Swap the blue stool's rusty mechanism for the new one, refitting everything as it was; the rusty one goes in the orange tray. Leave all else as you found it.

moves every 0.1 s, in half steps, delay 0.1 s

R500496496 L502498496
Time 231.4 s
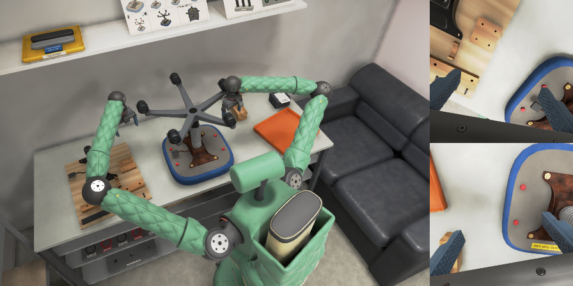C547 R517793569500600500427500432110e640760578 L371793543500600500573500568110e374757417

R504496491 L494496493
R511498485 L486496487
R520498476 L476496480
R527496469 L467498476
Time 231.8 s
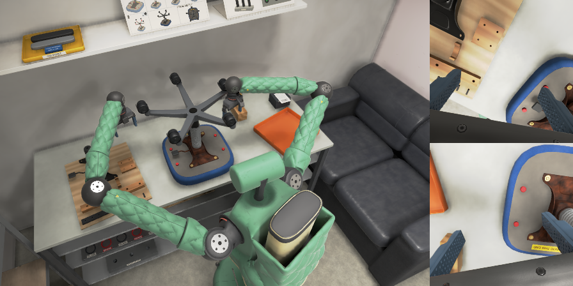C547 R518793568500600500427500432110e641761578 L369793542500600500573500568110e374757416

R527496469 L467498476
R521496474 L474498479
R512498483 L486498487
Re496494498
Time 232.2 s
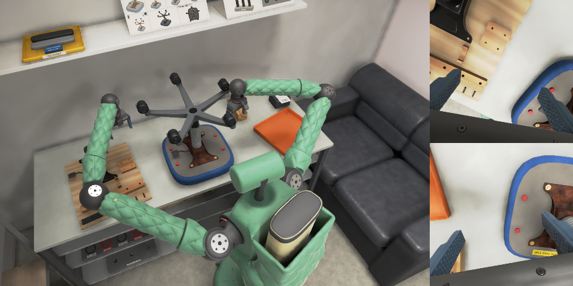C547 R523792562500600500427500432110e645764577 L363793538500600500573500568110e372759413

L499498497
hold
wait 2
R500496496
R501494494 L501496494e502498510
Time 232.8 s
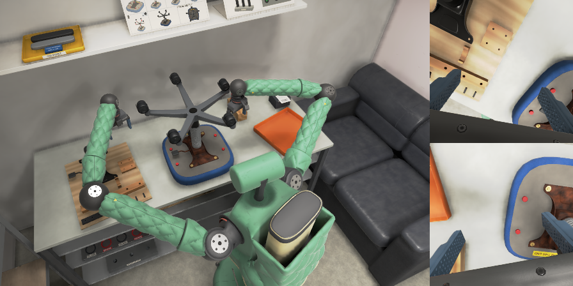C547 R523793562500600500427500432110e646763576 L362793537500600500573500568110e372759412

R499492493 L501494494
R500494496
hold
hold
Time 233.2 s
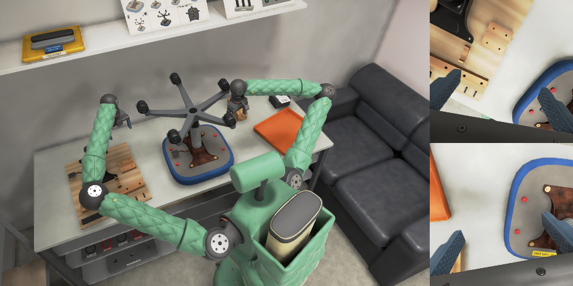C547 R523792562500600500427500432110e646762576 L363793537500600500573500568110e372758412

hold
R500492496 L500494496
R500486496e489488504 L500486496e500496513
R500476496e491478505 L500476496e500486513
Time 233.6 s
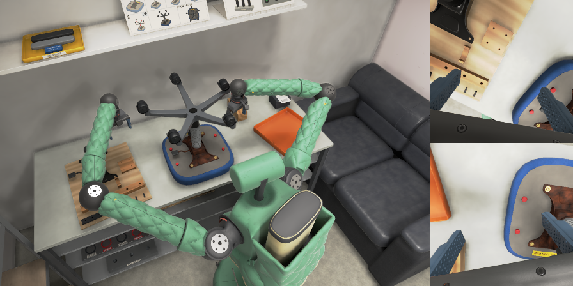C547 R523792562500600500427500432110e646762576 L362792537500600500573500568110e372758412

R500468496e491468505 L502468496e500476513
R502460496e491462505 L502462496e500470515
R501454498e491456505 L499454497e501464516
R499446497e489452504 L499446497e501460516
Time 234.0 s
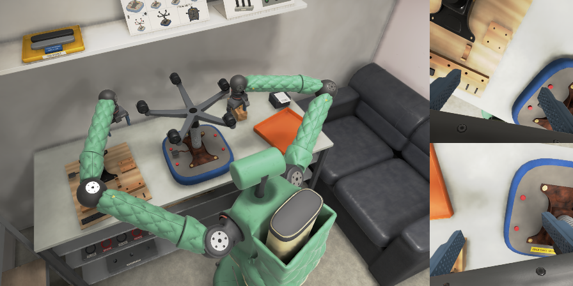C547 R523784562500600500427500432110e646757576 L363785537500600500573500568110e372752412

R499442497e488450503 L499442497e503460517
R499446497e489452504 L501446498e501460516
R500454496e491454505 L502454496e500462513
R500454496e491454505 L502456496e500462513
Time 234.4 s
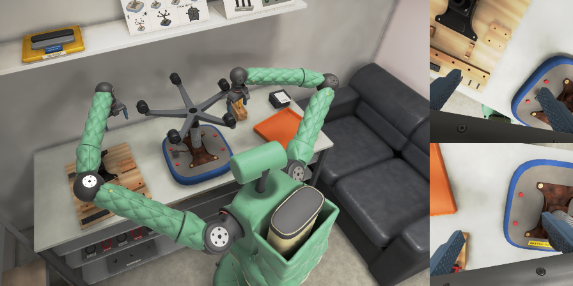C547 R523773562500600500427500432110e646747576 L362774537500600500573500568110e373742412

R502452496e491454505 L500452496e502462514
R502456496e491456505 L500456496e501464516
R499456497e491454505 L499454497e501464516
R499454497e489454504 L499454497e501464516
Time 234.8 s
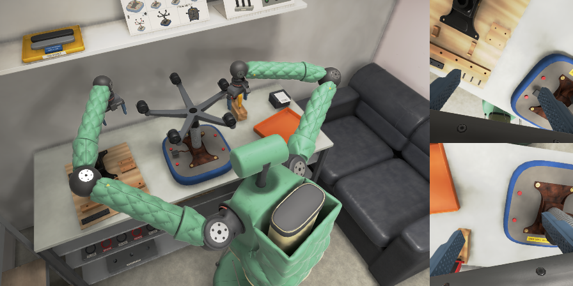C547 R523764562500600500427500432110e646737576 L362765537500600500573500568110e373732412

R500454496e489456504 L502456496e501464516
R500456496e491458505 L502458496e500466515
R500456496e491456505 L500456496e501464516
R502456496e491456505 L500456496e501466516
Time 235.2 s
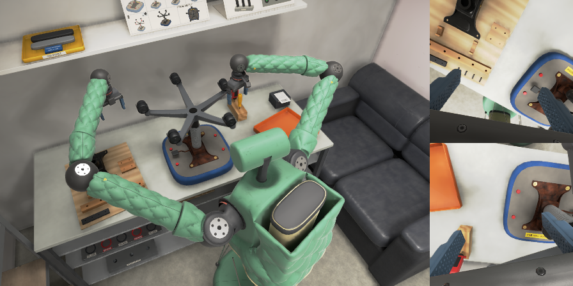C547 R523755562500600500427500432110e646728576 L363756537500600500573500568110e373723412

R502454496e489456504 L500456496e501466516
R499456497e489456504 L499456497e501466516
R499460497e489458506 L499460497e501468516
R500458496e490458507 L502460496e501466516
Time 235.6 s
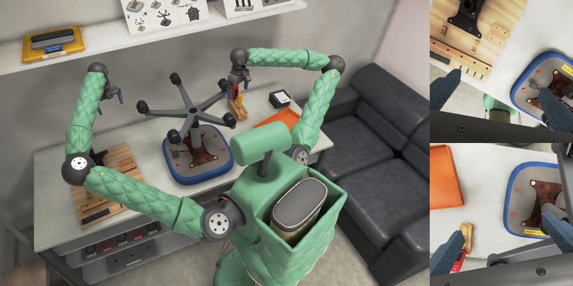C547 R523746562500600500427500432110e646719576 L362747537500600500573500568110e373714412

R500454496e489456504 L502454496e501464516
R500454496e489456504 L500454496e501466516
R500460496e489460504 L500460496e501468516
R500462496e491460505 L500462496e501470518
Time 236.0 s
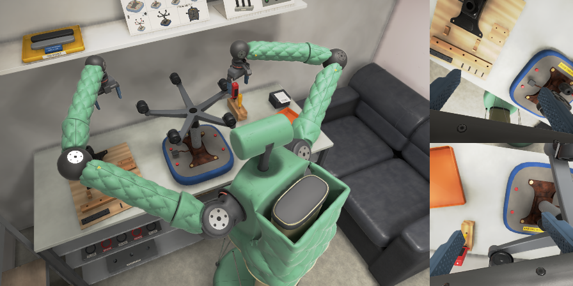C547 R523738562500600500427500432110e646711576 L362738537500600500573500568110e373706412

R500460496e491458505 L502460496e501468518
R502456496e489458506 L500458496e501466518
R502454496e489456506 L500456496e501464518
R500462496e490456507 L500462496e499466517
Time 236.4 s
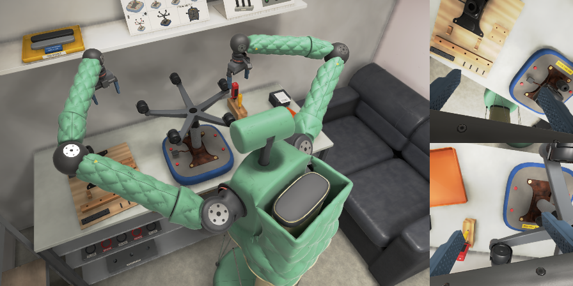C547 R523729562500600500427500432110e646702576 L362730537500600500573500568110e373697412

R500470496e491462505 L500470496e499472517
R499480497e489476504 L500480496e499486517
R499488497 Le501498518
L499496497
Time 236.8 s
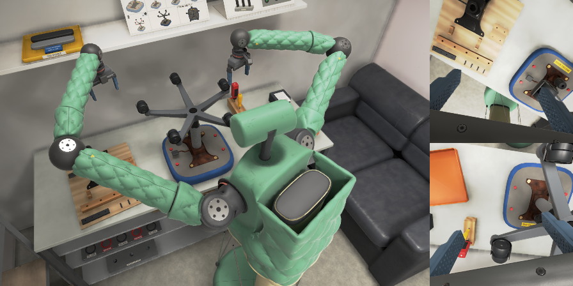C547 R523724562500600500427500432110e646695576 L363725537500600500573500568110e372690411

hold
hold
hold
E500501
E495513
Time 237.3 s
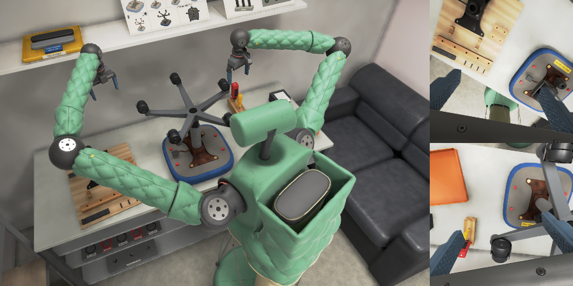C547 R523724562500600500427500432110e646695576 L362725537500600500573500568110e372690411

E485536
E476558
E474563
E481545
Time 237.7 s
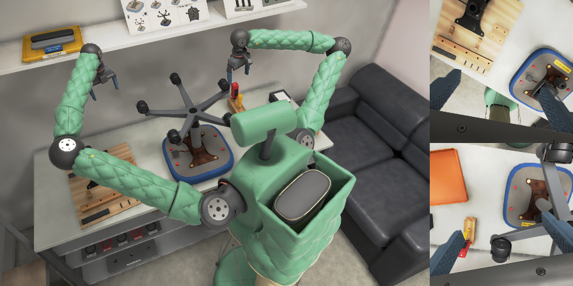C547 R523724562500600500427500432110e646695576 L362725537500600500573500568110e372690412

hold
hold
hold
hold
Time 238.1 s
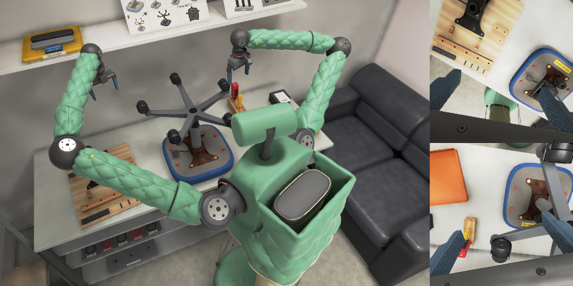C547 R523724562500600500427500432110e646695576 L362725537500600500573500568110e372690411

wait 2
B499501500
B494508499
B485519498
B475530496
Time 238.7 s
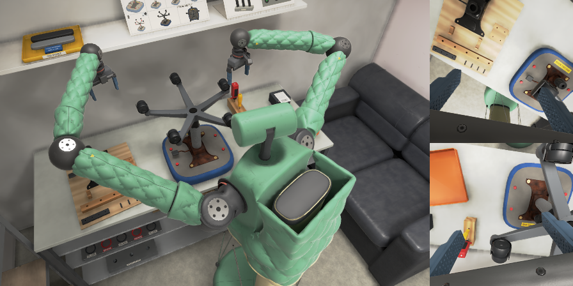C547 R523725561500600500427500432110e646695574 L362725537500600499573501568110e372690410

B472534496
B473533497
B480524498
hold
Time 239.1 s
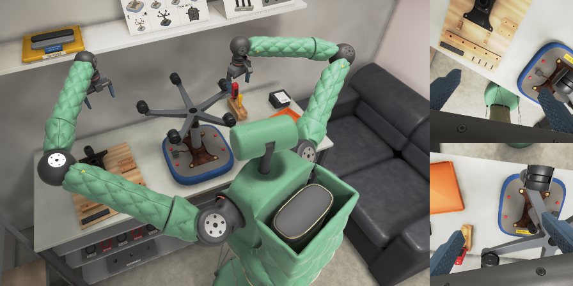C547 R522723541500600501426501433110e645694556 L361724518500600500574500568110e369690393

hold
hold
hold
hold
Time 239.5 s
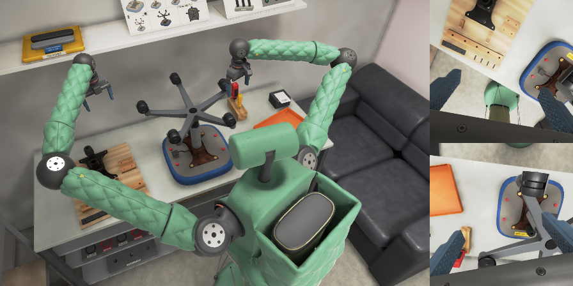C547 R522725542500600499426500433110e645696553 L361726520500600499574501567110e370690395

hold
hold
hold
hold
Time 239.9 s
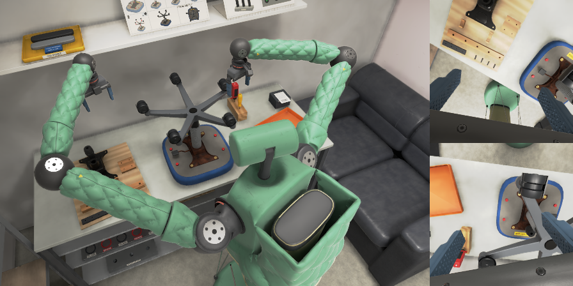C547 R522723538500600500426500433110e645694553 L361724516500600500574500567110e369690390

hold
R503500503 L514502502500510500500
L526502491500520500500
L542506486502536501500
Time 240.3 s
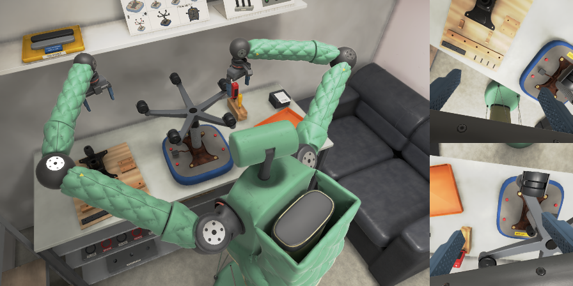C547 R522725541500600500426500433110e645695553 L362726518500600500576500565110e369690392

L555512485502548501500
R498496493 L566518491500558500500e497518518
R499498502500500500486 L570520497498560499500e500512521
R508500521 L575522500498562499500e500514521
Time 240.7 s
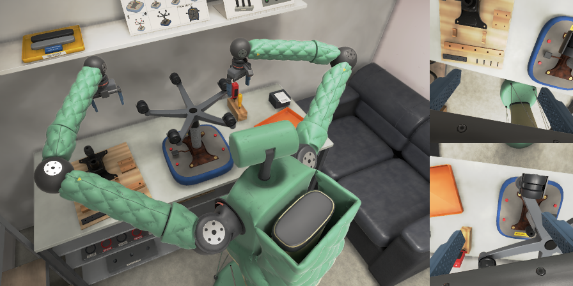C547 R522724539500600500426500433110e645695553 L373728516499600500593500537110e368693390

R516500543500500500460 L578522497501564498500e498518520
R529504570500500500461 L575518494501564498500
R537514591499500502460 L574518491500564500500
R541536605499500504460e531558501 L574520491500564500500
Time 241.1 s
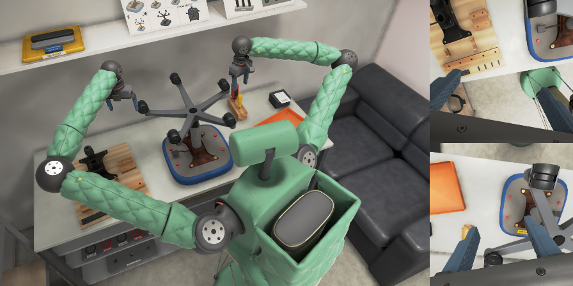C547 R526725549500600500426500433057e648699553 L389733516500600500600500491110e367695392

R540560602500500506476e532560497 L575522494501564498500e500520527
R533588583500500508500e532566497 L576538496501562496500e497528529
R523608561497500510500e530568497 L577556501506560495495e492542531
R512624541498500514500e529568494 L571586507511550491500e487564527
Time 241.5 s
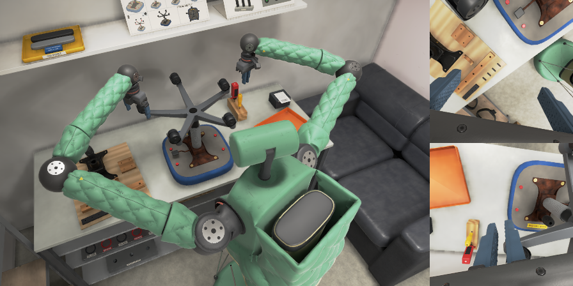C547 R534738570495600498426495433012e657714552 L405739516500600500584500446110e366699395

R504628522498500514500e528562492 L561606513513534485495e484578524
R501634509498500514500e526558489 L549624517516520482500e482590517
R499630504498500514500 L536622519518508483495e484590512
R499632504496500513500 L531626520517502480500e486600512
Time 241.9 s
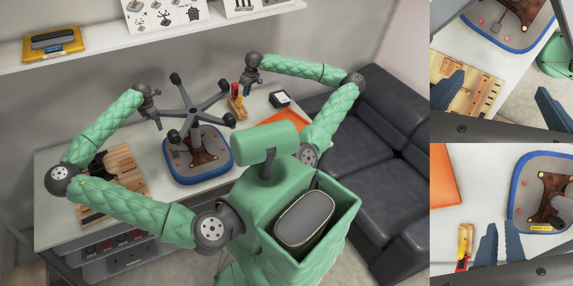C547 R536766577486599495427486433012e665729549 L419762519510599509566500424101e363713398

R497634503495500515500 L533628523517500478496e488602511
R486628498497500516500 L532624527519500479500e493600510
R471628487497500516500 L537620528522500475500e493610502
R449620476495500515500 L546590535530498465500
